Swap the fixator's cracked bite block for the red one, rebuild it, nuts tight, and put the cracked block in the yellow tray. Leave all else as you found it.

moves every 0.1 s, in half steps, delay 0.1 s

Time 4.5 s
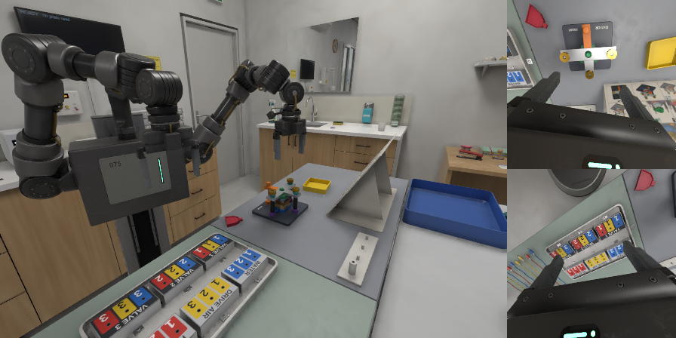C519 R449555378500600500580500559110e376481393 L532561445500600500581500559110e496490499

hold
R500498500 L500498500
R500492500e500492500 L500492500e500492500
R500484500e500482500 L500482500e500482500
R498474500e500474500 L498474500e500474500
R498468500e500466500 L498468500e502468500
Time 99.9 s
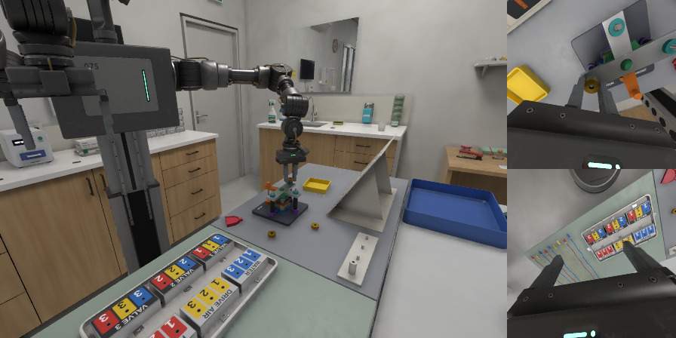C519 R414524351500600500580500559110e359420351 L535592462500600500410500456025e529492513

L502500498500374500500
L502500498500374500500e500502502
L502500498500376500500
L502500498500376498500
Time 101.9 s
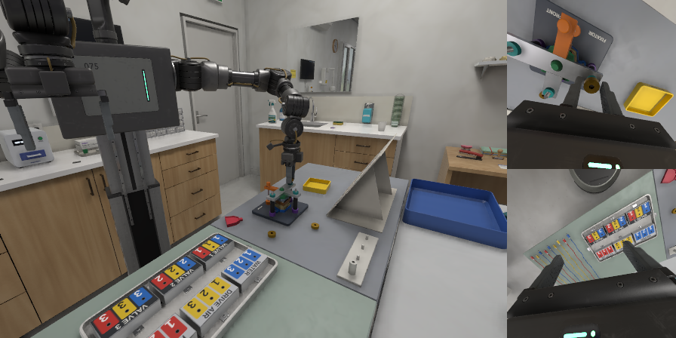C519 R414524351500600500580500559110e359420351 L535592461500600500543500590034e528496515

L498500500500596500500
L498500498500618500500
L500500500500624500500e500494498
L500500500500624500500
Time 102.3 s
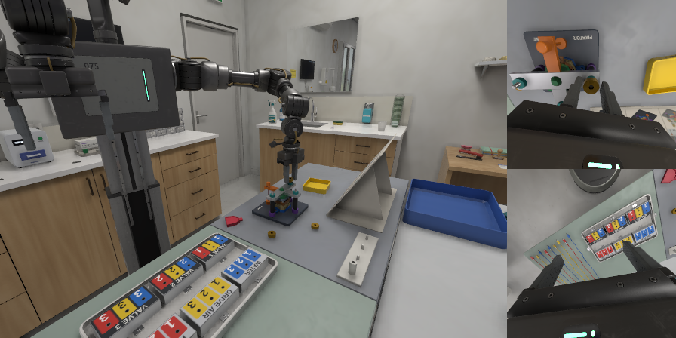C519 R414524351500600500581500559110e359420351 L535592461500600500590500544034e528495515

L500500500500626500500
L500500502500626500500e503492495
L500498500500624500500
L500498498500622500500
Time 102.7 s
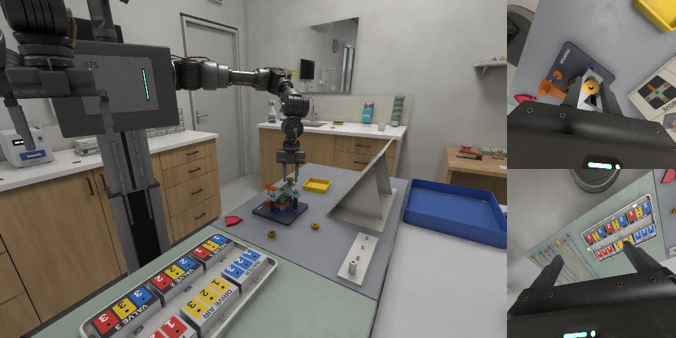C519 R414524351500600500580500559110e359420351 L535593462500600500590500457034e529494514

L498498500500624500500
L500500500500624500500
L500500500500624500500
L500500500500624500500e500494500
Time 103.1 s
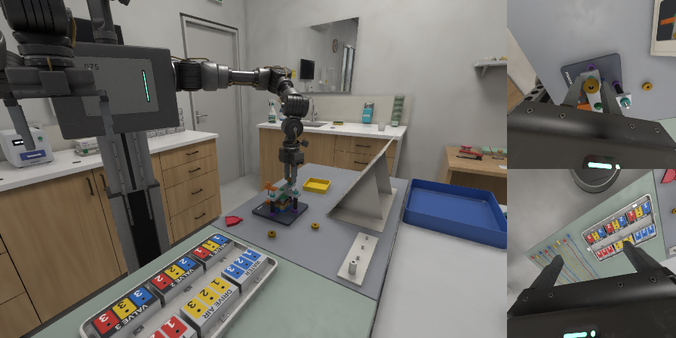C519 R414524351500600500581500559110e359420351 L535592461500600500523500403034e529494514

L500500500500626500500
L500500500498624500500
L498500502500624500500e500494500
L498500502500624500500
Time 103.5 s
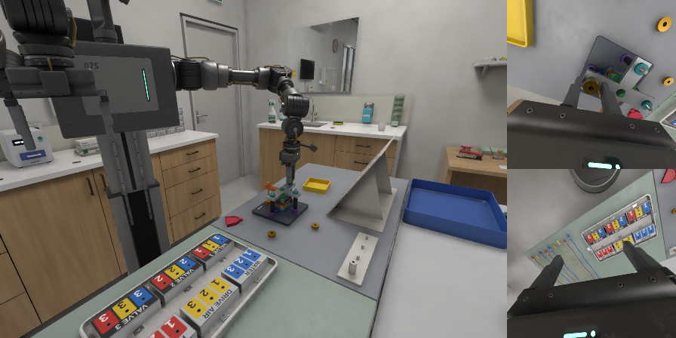C519 R414524351500600500581500559110e359420351 L535593461500600500439500421034e529493514

L500500500500626500500
L500500500500626500500e503490497
L500498498500624500500
L500498500500624500500
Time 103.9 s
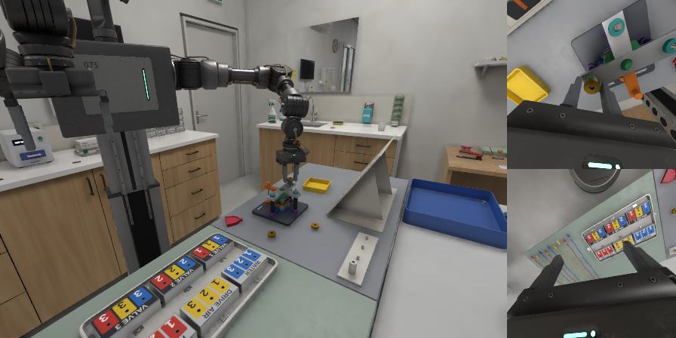C519 R414524351500600500580500559110e359420351 L535593461500600500401500488034e529491513

L500498500500624500500
L500500500500622500500
L500500500500620502466
L500500500500588502500e500494498
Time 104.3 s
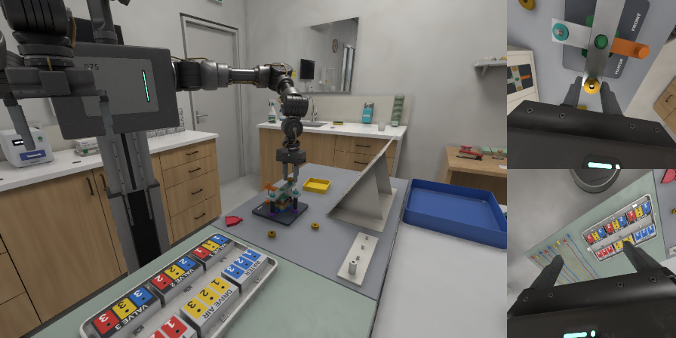C519 R414524351500600500581500559110e359420351 L535592461500600500436500577034e529491513

L500500500500550500500
L500500500500520498500
L500500500500506500500
hold
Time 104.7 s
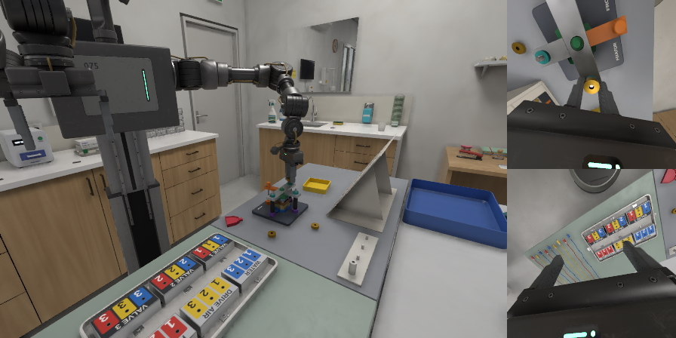C519 R414524351500600500580500559110e359420351 L535592461500600500465500594027e529490512

hold
hold
hold
L500500500500450500500
L500500500500400500500
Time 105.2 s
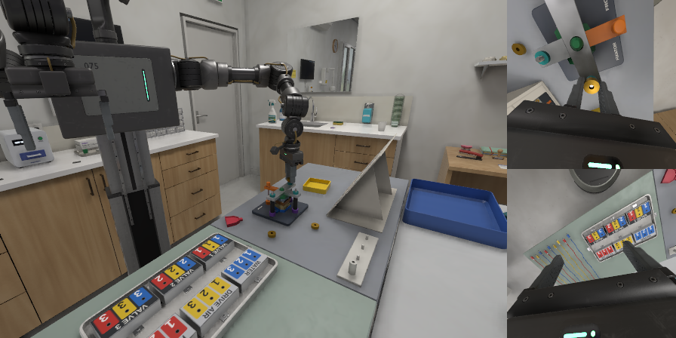C519 R414524351500600500580500559110e359420351 L535592461500600500463500593027e529490512

L500500500500378500500
L500500500500376500500e500502502
L500500500500374500500
L500500498500374500500
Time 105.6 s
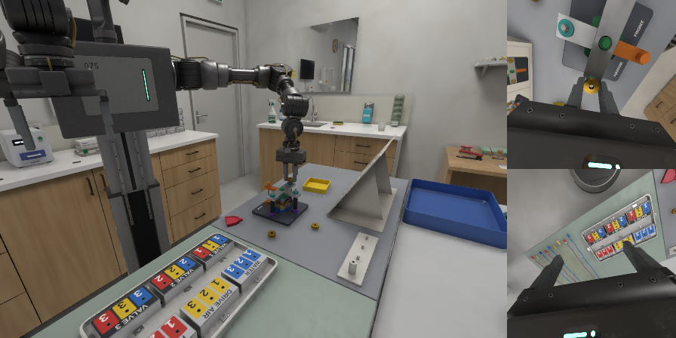C519 R414524351500600500581500559110e359420351 L535592462500600500405500532027e529491513

L500500498500376500500
L500500498500374500500e500502500
L500500498500376500500
L500500498500374500500
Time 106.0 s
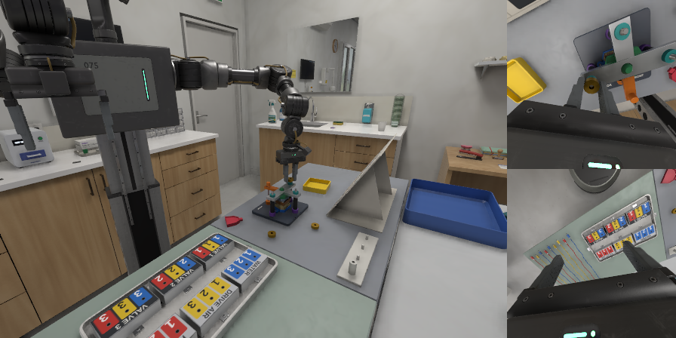C519 R414524351500600500580500559110e359420351 L535592461500600500416500445027e529492514

L502500500500376500500
L502500500500376500500e500502502
L502500500500376500500
L502500500500374500500
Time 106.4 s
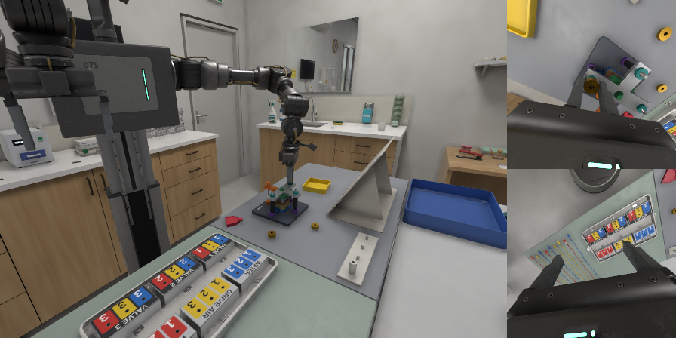C519 R414524351500600500581500559110e359420351 L535592461500600500491500400027e528493514

L502500500500376500500
L502500500500374500500e500502500
L502500500500376500500
L502500500500376500500
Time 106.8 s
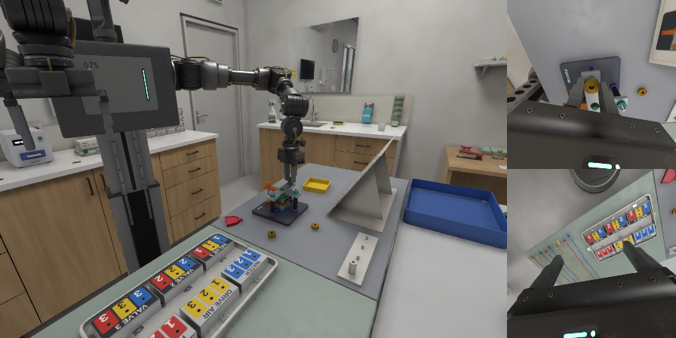C519 R414524351500600500581500559110e359420351 L535592461500600500572500430027e528494514

L502500500500376500500
L502500500500376500500e500502498
L502500500500376500500
L500500500500374500500
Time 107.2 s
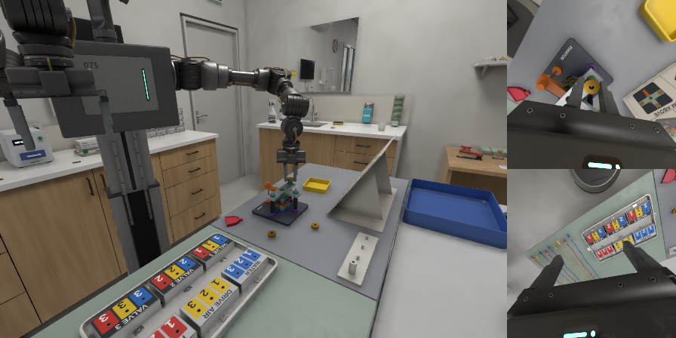C519 R414524351500600500581500559110e359420351 L535592461500600500600500501027e528495514

L500500500500374500500
L500500500500384500510e500500500
L500500500500424500507
hold
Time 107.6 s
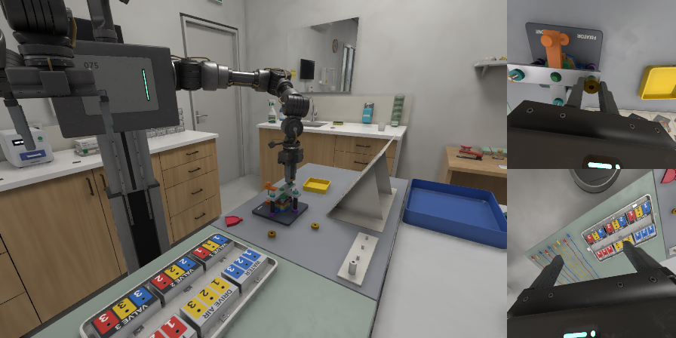C519 R414524351500600500581500559110e359420351 L535592461500600500557500582027e528495514

hold
L500500500500508500500
L500500500500546500500
L500498500500590500500
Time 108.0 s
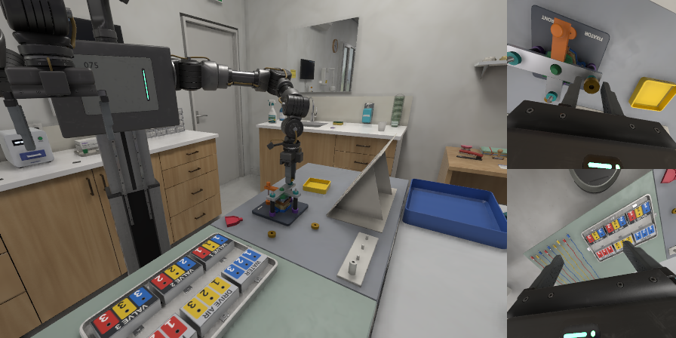C519 R414524351500600500581500559110e359420351 L535592461500600500557500582034e528495514

L500498500500614500500
L498500500500618500500e503490497
L498500500500618500500
L500498500500618500500
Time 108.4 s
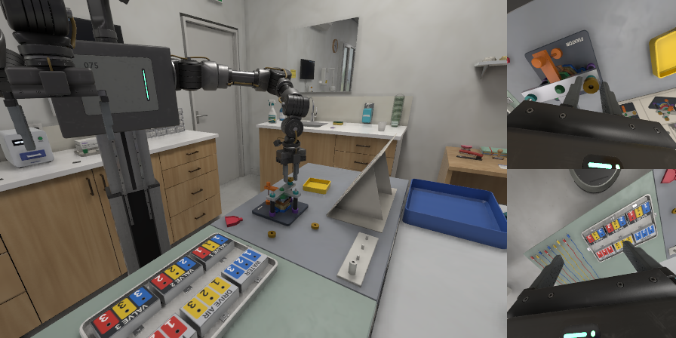C519 R414524351500600500580500559110e359420351 L535592461500600500599500517034e528494514

L500498502500620500500
L500500502500620500500
L500500500500618500500
L500500498500618500500e501496496
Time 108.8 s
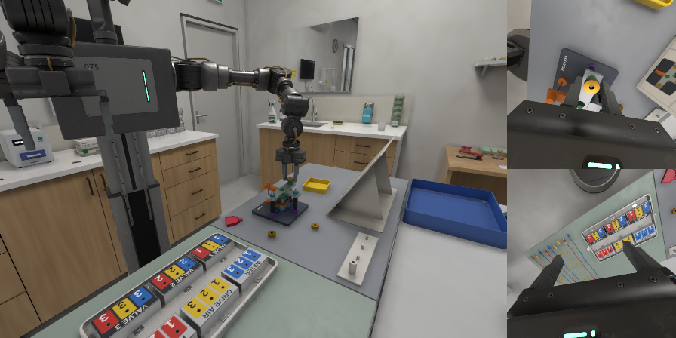C519 R414524351500600500581500559110e359420351 L535592461500600500577500436034e528494514

L500500500500618500500
L500500500500618500500
L500500502500618500500e500494500
L500500500500618500500
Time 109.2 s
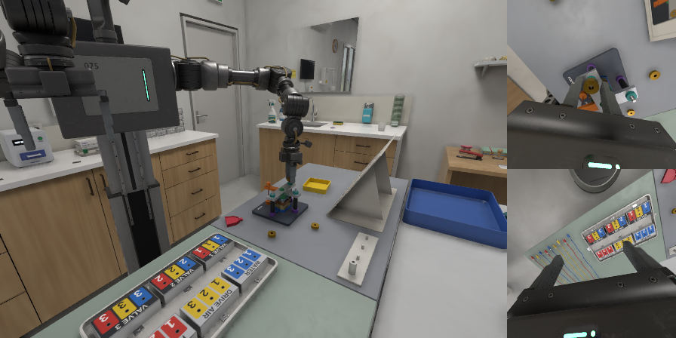C519 R414524351500600500581500559110e359420351 L535592461500600500503500400034e529493514

L500500500500618500500
L498500500500618500500
L500498500500620500500e502490498
L500500500500620500500
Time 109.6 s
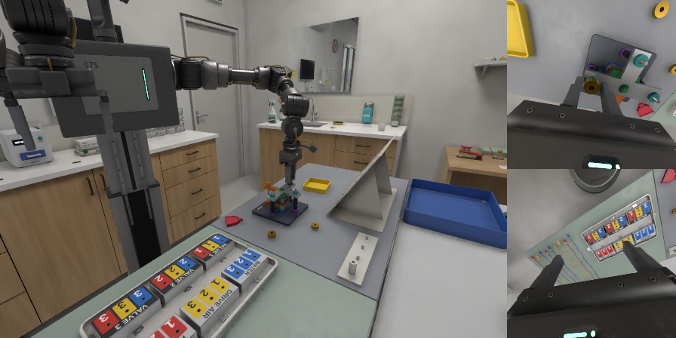C519 R414524351500600500581500559110e359420351 L535592461500600500427500432034e529492513

L500498500500618500500
L498498502500618502500
L500500500500618502500
L500500500500610500466e501492496
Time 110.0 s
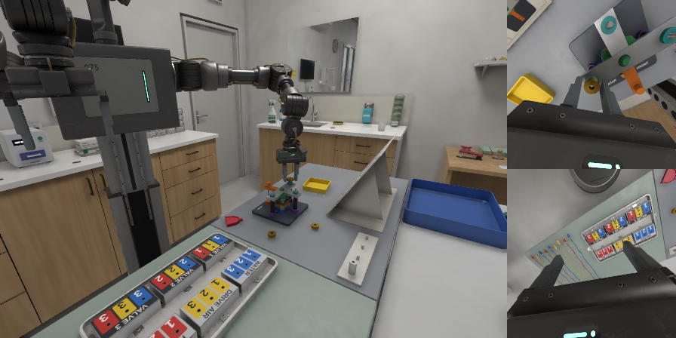C519 R414524351500600500581500559110e359420351 L535592461500600500400500500034e529492513

L500500500500572500500
L500500500500534500500
hold
hold
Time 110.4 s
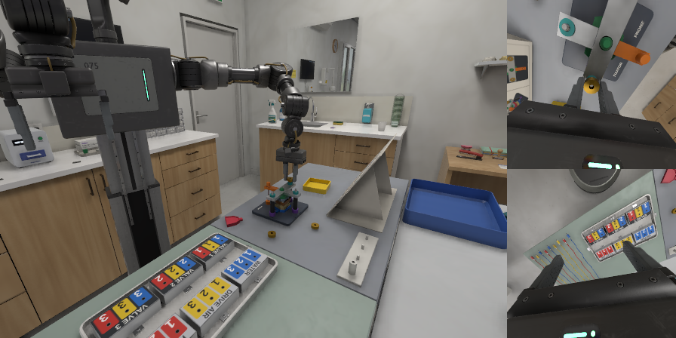C519 R414524351500600500580500559110e359420351 L535592462500600500415500552027e529491513

hold
hold
hold
L500498498500450500500
L500498498500400500500
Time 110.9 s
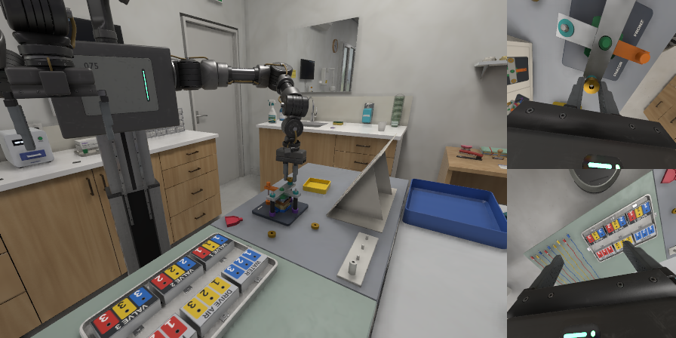C519 R414524351500600500581500559110e359420351 L535592462500600500413500550027e529491513

L500496498500376500500
L500496498500376500500
L500496498500376498500e499500504
L500496498500374498500
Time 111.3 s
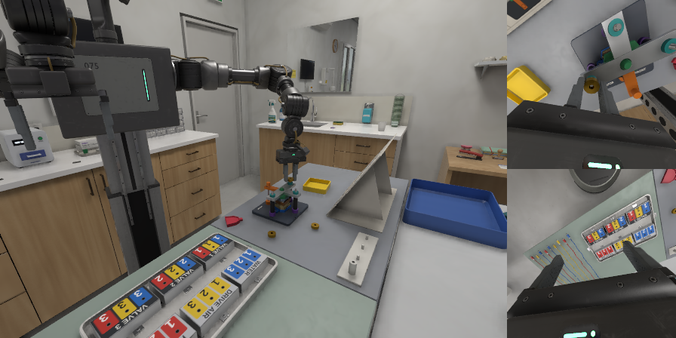C519 R414524351500600500581500559110e359420351 L535592462500600500410500456027e529492514

L502496498500374500500
L502496498500376500500e499502504
L502496498500376498500
L502496498500374498500
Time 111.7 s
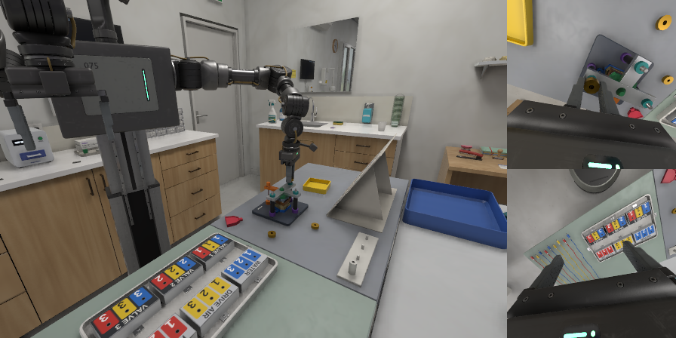C519 R414524351500600500581500559110e359420351 L535592461500600500478500402027e529493514

L502496500500374500500e499500504
L502496500500374500500
L502496500502376498500
L502496500502374498500
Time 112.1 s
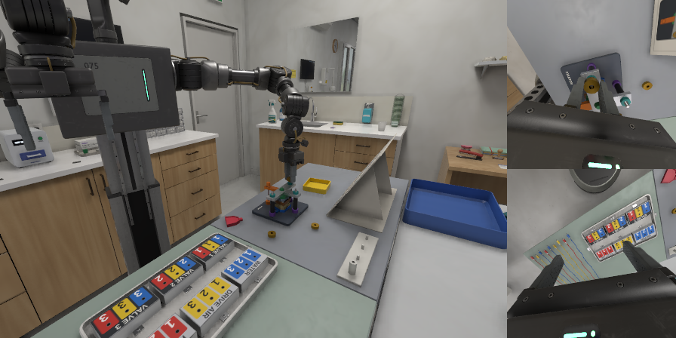C519 R414524351500600500581500559110e359420351 L535592461500600500563500422027e528494514

L502496500500374500500e500500502
L502496500500374500500
L502496500500376500500
L502496500500376500500
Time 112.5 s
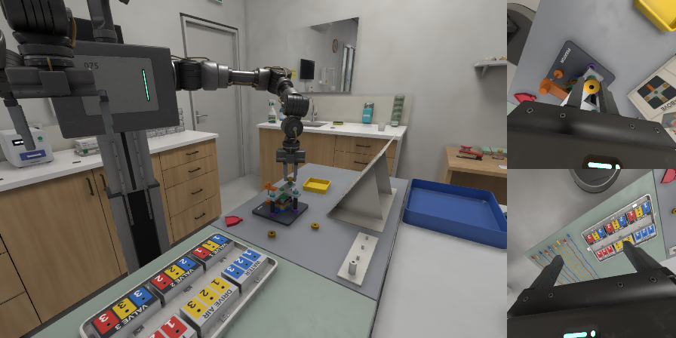C519 R414524351500600500581500559110e359420351 L535592461500600500600500501027e528495515

L502496500500376500500e500500500
L500496500500376500500
L500496500500374500500
L500500502502382500500
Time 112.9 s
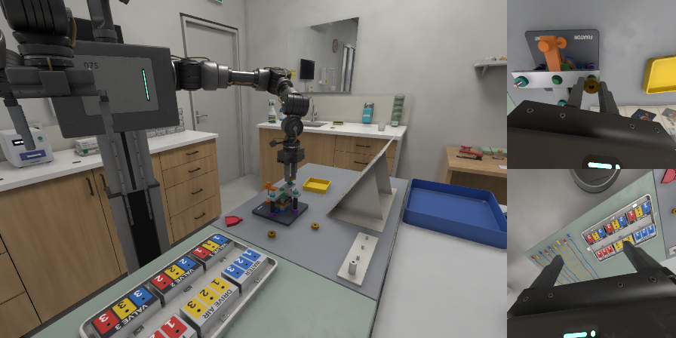C519 R414524351500600500581500559110e359420351 L535591461500600500562500578027e528495515

L500500502500424500500
L500500500500472500500
hold
hold
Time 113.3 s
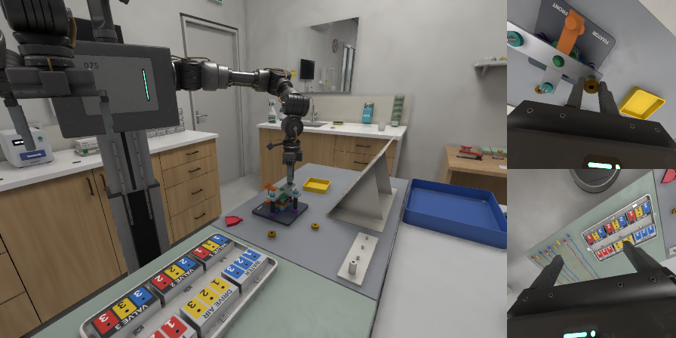C519 R414524351500600500580500559110e359420351 L535592461500600500533500595027e528496515

L498494500
L498488500
L500486500
L502484502500504500500
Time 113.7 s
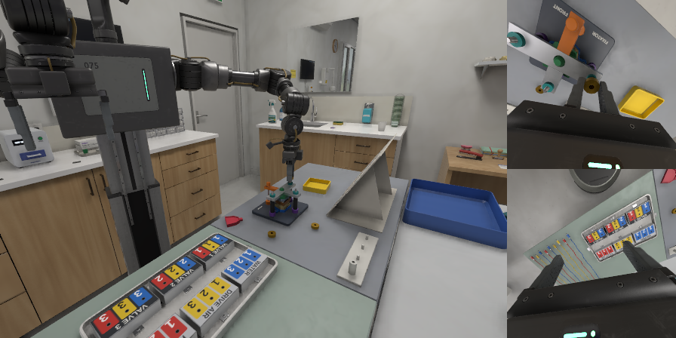C519 R414524351500600500580500559110e359420351 L535590461500600500533500594027e528495515

L505486507500522500500
L507490514500544500500
L515498524500572500500e496488518
L523504536500596500500
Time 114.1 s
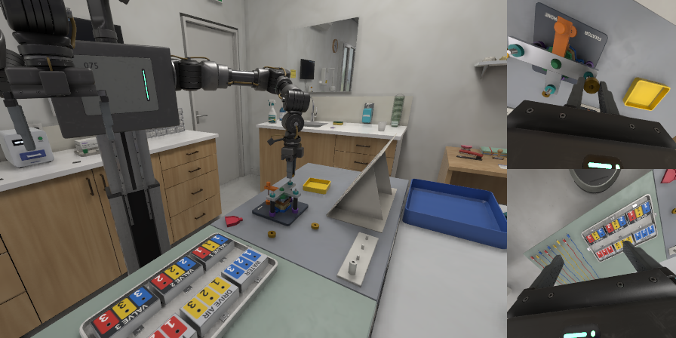C519 R414524351500600500581500559110e359420351 L537588464500600500560500580027e527494518

L530518548500606500500
L535532555500606500500
L538554560500608500500
L536570559500608500500
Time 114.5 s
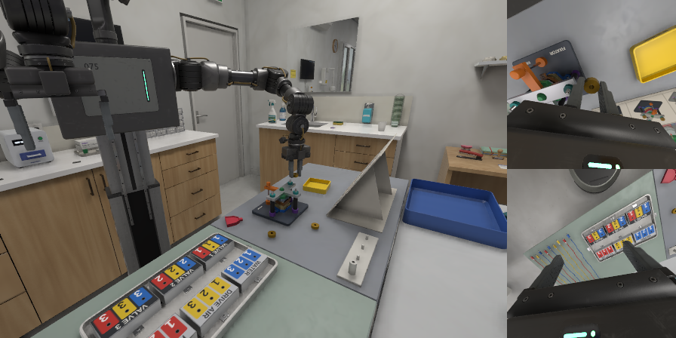C519 R414524351500600500581500559110e359420351 L544595475500600500599500517027e525494523

L532580550500608498500
L526582541498604498500e503520486
L516574528498584498500
L511562517500560500500
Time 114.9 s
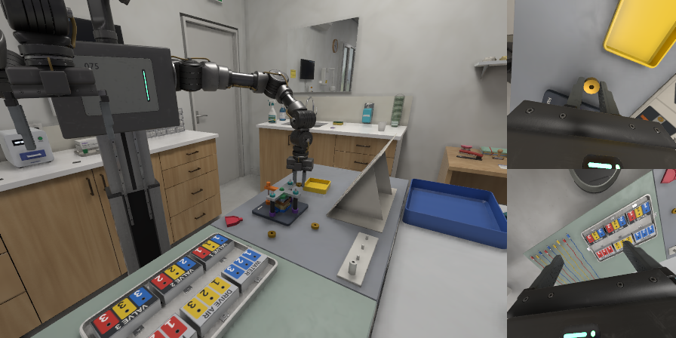C519 R414524351500600500581500559110e359420351 L550611484500600500586500449027e526499521

L505546507500532500500
L502530502
L498516502
L498506500500500500515
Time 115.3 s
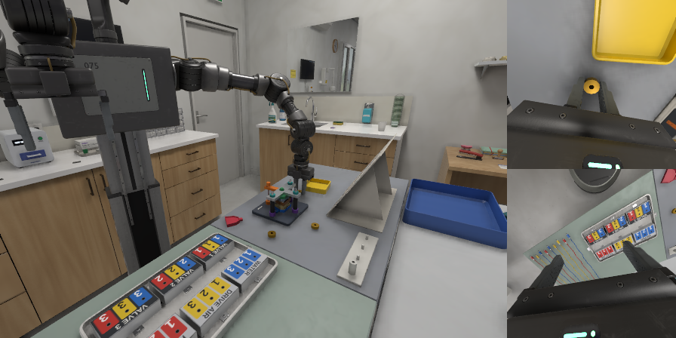C519 R414524351500600500581500559110e359420351 L551618485500600500578500437027e526502518

hold
hold
hold
hold
